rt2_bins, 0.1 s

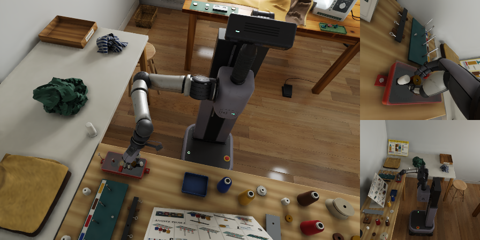R 434 -405 831, -1 0 -100, 83 -56 -1, 23, tips 14 22 104, 20 58 105, 5 59 105, -8 34 53. Base. Camera 761 -202 1728, -55 -3 -83, -14 99 6

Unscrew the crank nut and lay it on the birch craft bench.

0 127 128 128 127 129 120 238 128 128 128 128 128 128 128 127 128 128 128 128 128 128 128
